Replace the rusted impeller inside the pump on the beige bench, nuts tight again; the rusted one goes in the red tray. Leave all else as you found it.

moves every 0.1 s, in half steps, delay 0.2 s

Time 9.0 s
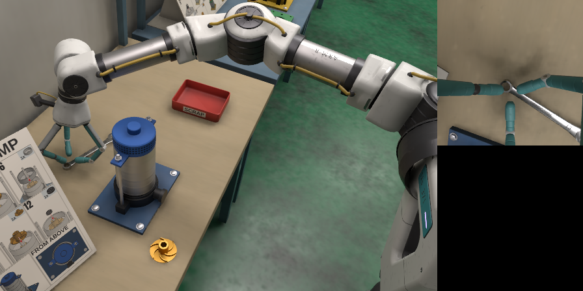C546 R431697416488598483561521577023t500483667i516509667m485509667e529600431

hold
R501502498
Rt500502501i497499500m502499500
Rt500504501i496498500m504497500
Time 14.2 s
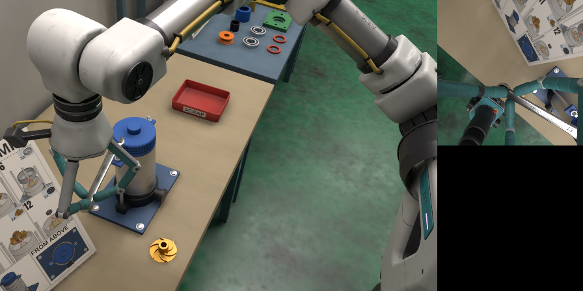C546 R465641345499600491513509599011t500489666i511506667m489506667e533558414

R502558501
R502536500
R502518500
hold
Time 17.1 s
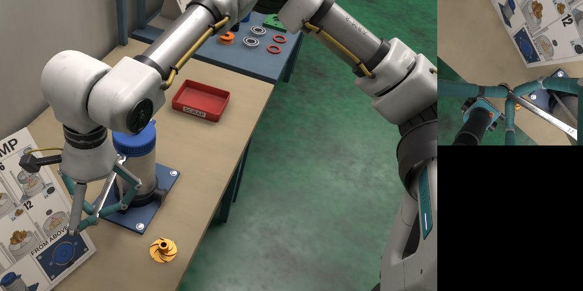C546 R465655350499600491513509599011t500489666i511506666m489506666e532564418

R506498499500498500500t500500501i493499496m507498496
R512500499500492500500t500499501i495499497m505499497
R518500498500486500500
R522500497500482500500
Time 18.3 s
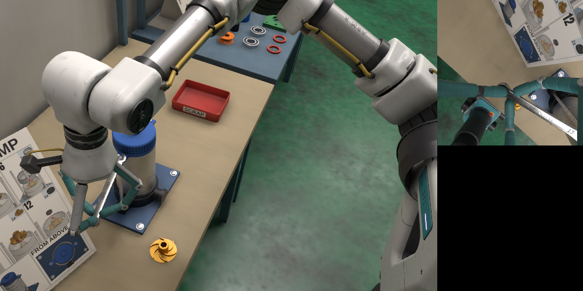C546 R464655350499600490515510598011t500489666i511506666m489505666e531565418

R512496497500492500500
R518498496500488500500
R516498496502490500500
hold
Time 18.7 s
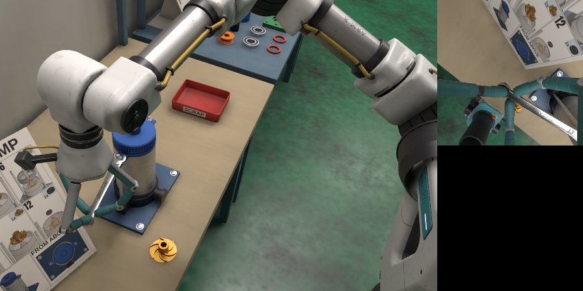C546 R463655350499600490517510598011t500489666i511506666m489505666e531565419

R506496499500496500500
hold
hold
hold
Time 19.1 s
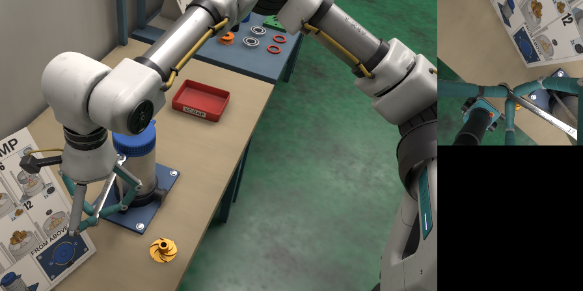C546 R465655350499600491513509599011t500489666i511506666m489505666e531565419

R508498498500494500500
R516498496500488500500
R519496495502484500500
R524496496502482500500e503498505
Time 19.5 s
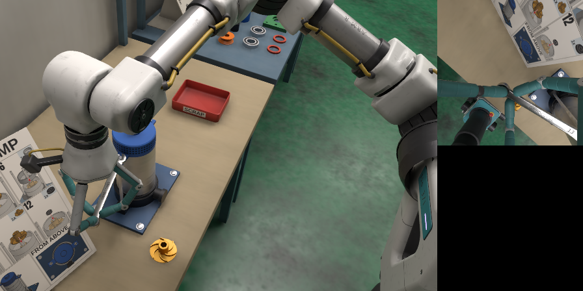C546 R465655350499600490512510599011t500489666i511506666m489505666e532565419

R526498498500480500500e506494507
R528498497500478500500e508500515
R535498500500474500500e509502519
R539498501500468500500
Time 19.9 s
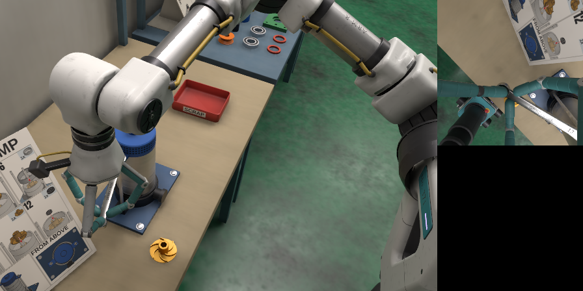C546 R468655350500600490502510600011t500489666i511506666m489505666e532564420

R547498505500462500500
R551496508500458500500
R552498512500456500500
R553496514500456500500
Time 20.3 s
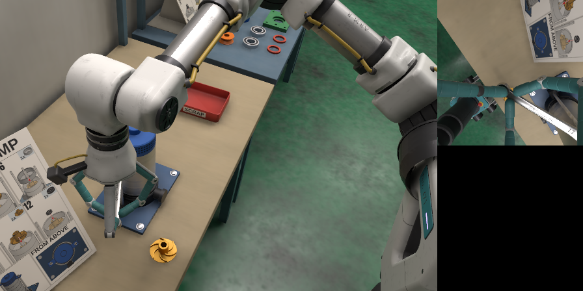C546 R474655350502600490485510598011t500489666i511506666m489505666e534564424

R551498517502456500500
R550498521502456500500
R547498524502456500500e520506534
R545498526500456500500e520506532
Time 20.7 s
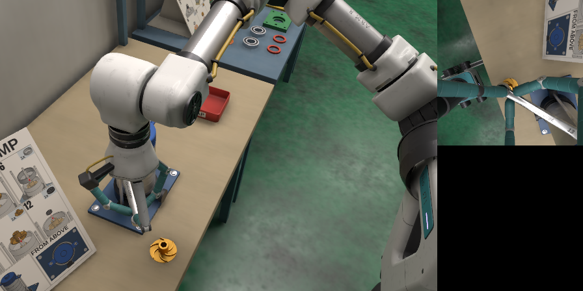C546 R483655353504600491461510592011t500489666i511506666m489505666e537565430

R544498529500456500500e522506534
R542498531500456498500
R541496535500456498500
R537496536502456500500
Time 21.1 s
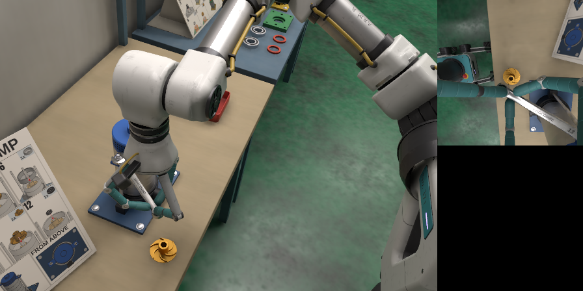C546 R491655357505600492439509579011t500489666i511506666m489506666e541566435

R536498539502456500500
R532498540502456500500
R525498535500462500500
R520498530500470500500
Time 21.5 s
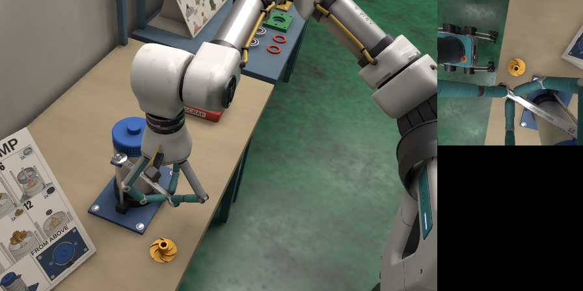C546 R497655364507600494421509561011t500489666i511506666m489506666e545568441

R512498518500480500500
hold
hold
hold
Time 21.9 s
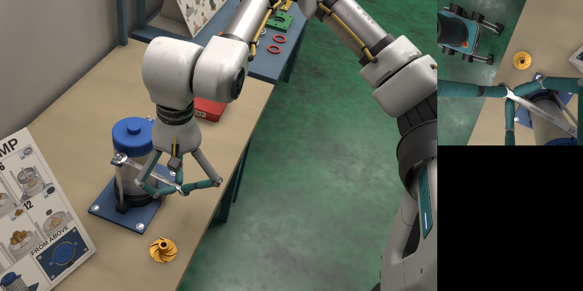C546 R500655370508600495411510545011t500489666i511506666m489506666e548570446

hold
R498498490502508500500
R496498482500514500500
R498496482
R503496487500508500500e499494496
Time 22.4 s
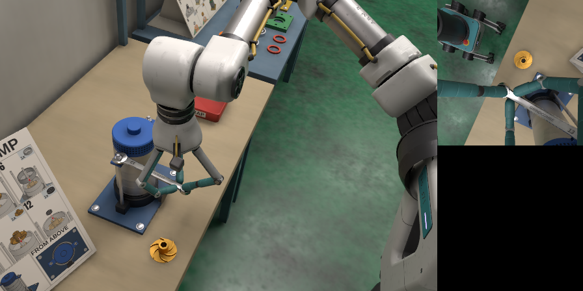C546 R501655370509600496411510544011t500489666i511506666m489506666e548570446

R509494494500502502500e504494501
R516496496500498502500e510492506
R522496497e510496508
R526494496500496500500
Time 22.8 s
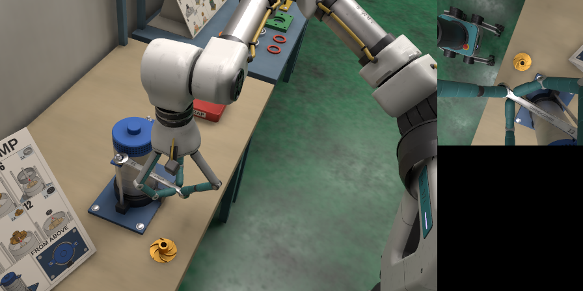C546 R501655368509600495413510549011t500489666i511506666m489506666e548568445

R527488494
R527484494
R519486493
hold
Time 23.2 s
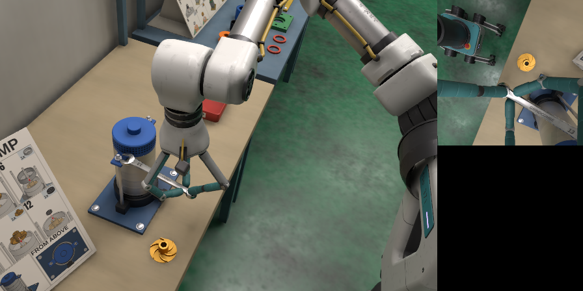C546 R504654368509600495412510547011t500489666i511506666m489506666e549567446

hold
hold
R496498491499506496500
R490498484497512495500
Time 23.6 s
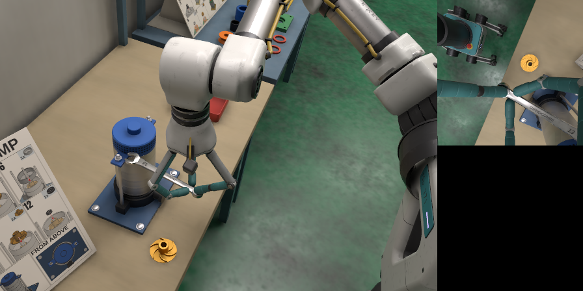C546 R506653367509600495412510547011t500489666i511506666m489506666e550567446

R478498468497526495500
R468498452500538498500
R456496436500554500500
R442498429500564502500
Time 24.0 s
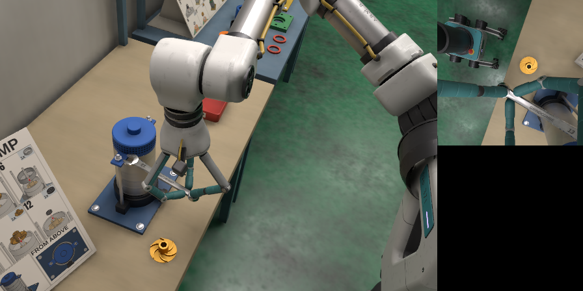C546 R504653364511599493417513555011t500489666i511506666m489506666e548567445

R427498427500574502500e458484436
R416498432500578502500e459482430
R410496439500578502500e461486431
R408496450500574502500e467492440
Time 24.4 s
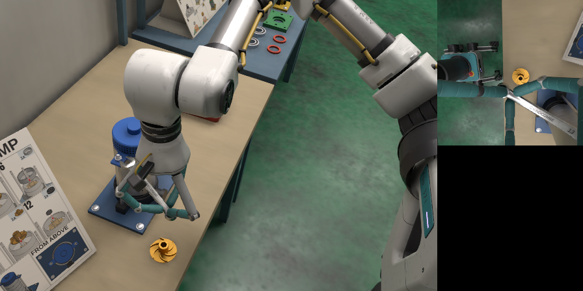C546 R494653353508599490442513581011t500489666i511506666m489506666e541565435

R414498465499568502500e471496447
R425498477499558502500
R442500489500544502500
R460500497500530502500
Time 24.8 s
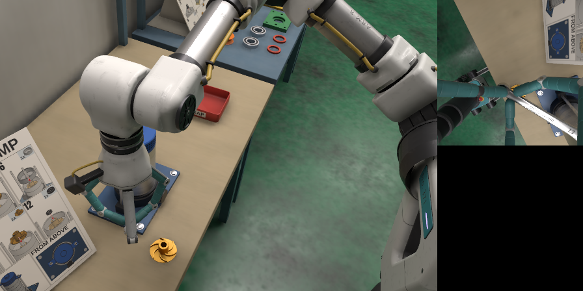C546 R479653345503599488480513597011t500489666i511506666m489506666e535563424

R477500499
R489500498500508502500
hold
hold
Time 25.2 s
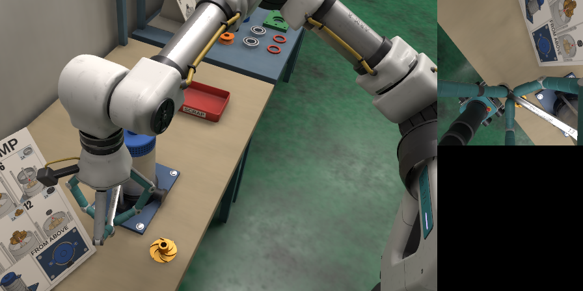C546 R472653345501599487497513599011t500489666i511506666m489506666e533563420

hold
R502500500
R500504502
R498504511500502500500
R498502517
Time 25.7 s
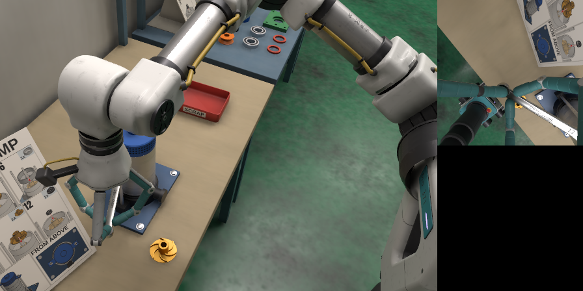C546 R471654345500599487498513599011t500489666i511506666m489506666e533563420

R499500521500498500500
R503500520502494500500
R495500515502500500500
R488500511500506500500i493499496m507499496
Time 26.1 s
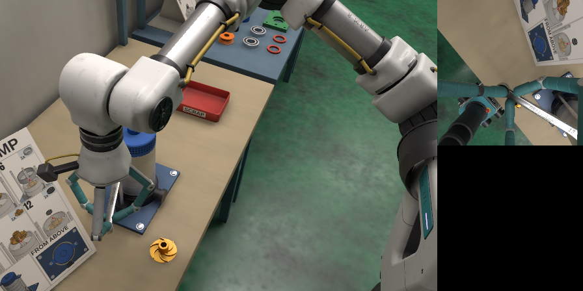C546 R471654348500599487498513599011t500489666i511506666m489506666e533564422

R491500506t500501500
R499500502500502500500t500502499i492498495m508498495
R504498499
Rt500503499i490498495m510497495
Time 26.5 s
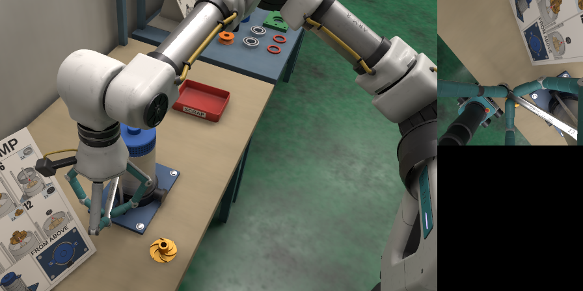C546 R470655350500599487499513599011t500489666i511506666m489506666e534564423

Rt500504499i489497494m510497494
R502498500500498500500m511497494
Rt500505498i488497493m512496493
Ri487496493
hold
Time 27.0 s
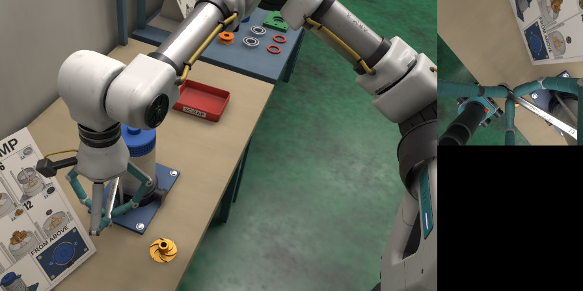C546 R470655350500599487498513599010t500490666i511506666m490506666e534564423

R506498499500496500500i488497493
R516498500500490500500
R529498501500478500500
R542498504500466500500t500503499i490497494m510497494e511502522
R551498508500458500500t500499501i493499496m506499496e515502527
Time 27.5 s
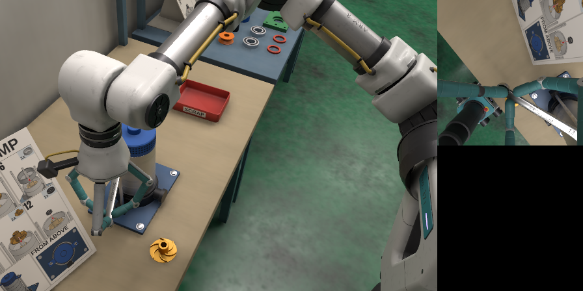C546 R471655350501599487496513599010t500490666i510506666m490506666e534565423

R557498513500452500500i496500498m505500498e518502531
R558498517500450500500i495500498
R556498522500450500500i494499497m506499497
R555498524502450500500
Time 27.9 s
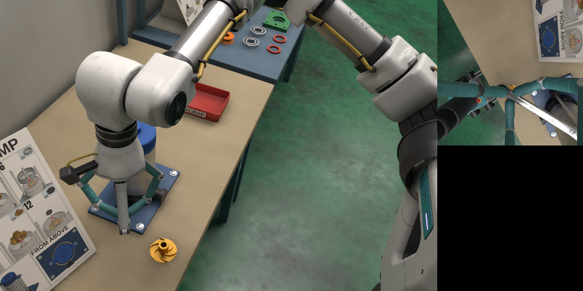C546 R478655351503599488475513596011t500489666i510506666m489506666e536564427

R552498529502450500500t500502500i492498496m507498496
R551498531502450500500t500503499i492498495m508498495
R547496534500452500500
R544496537500452498500t500504498i490498494m510498494
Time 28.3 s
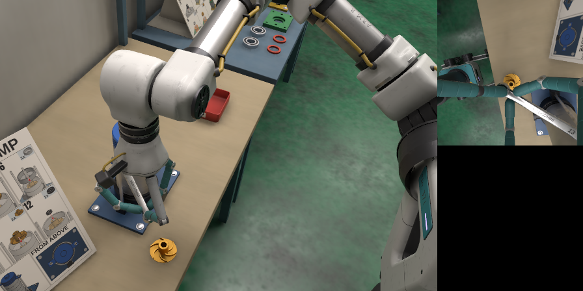C546 R488655355506599489449512585011t500489667i511506666m489506666e539566433

R542498539500450498500
R536498539500454498500t500505497i489497493m511497493e522510532
R529498534500462500500
R520498522502474500500t500504498
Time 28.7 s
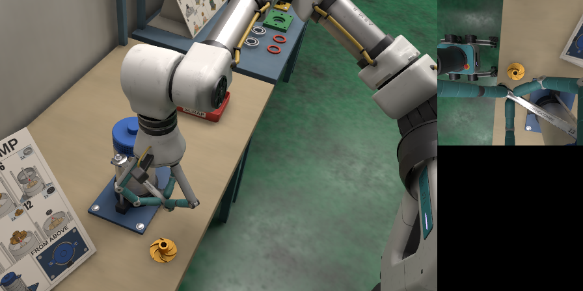C546 R495655361509599491427513568010t500489666i510506666m489506666e543568440

R511498512
Rt500500501i493499496m507498496
Rt500498502i496500498m505500498
Ri495499497m505499497
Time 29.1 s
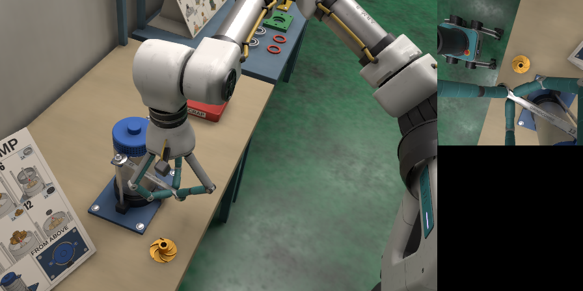C546 R499655367511599494417512554010t500490666i510506666m490506666e546568443

hold
R499498496t500501500i493499496m506499496
R496498491500506500500i492498496m507498496
R492498485500512500500
R496496484500512500500t500502499i491498495m509498495
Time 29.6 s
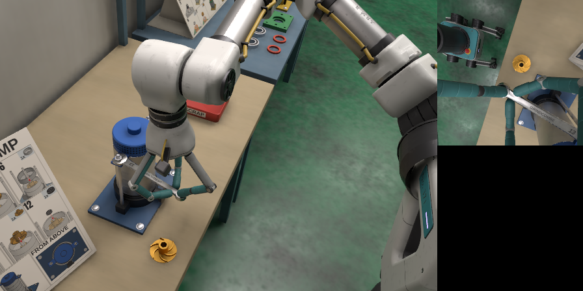C546 R499655367511599494416513554011t500489667i511506666m490506666e546568443

R501496487t500503498i490497494m509497494
R511496493t500504498m510497494
R518496496500498502500i489496493m511496493
R521496495500496502500t500504498i488496493m512496493
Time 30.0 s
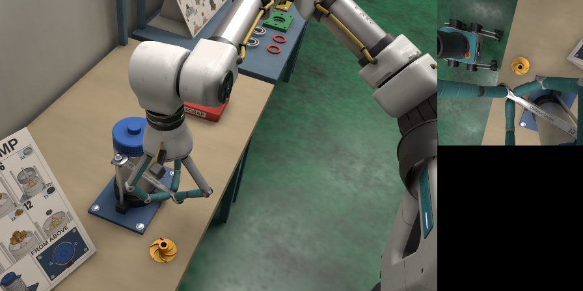C546 R498655365511599493420513558010t500490666i510506666m489506666e545568442

R525494494
R527488492500498500500
R526484490t500503499i489497494m510497494
R519486491t500499501i493499496m506499496
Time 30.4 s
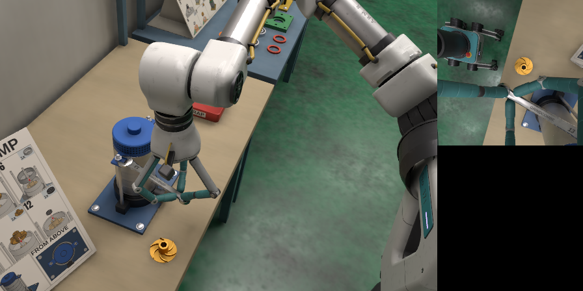C546 R502655364510599493419512557010t500490665i510506666m490506666e547567443

Rt500498502i496499498m505499498
hold
Ri495499497m506499497
Ri493498496
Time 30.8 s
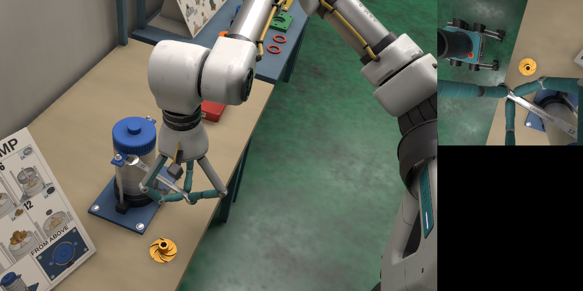C546 R504653363510599493419513557011t500489666i511506666m489506666e547566443

Rt500501500m507498496
R501486498i492498495m508498495
R501464498t500502499i491498495
R502438500
R505416505e526466504
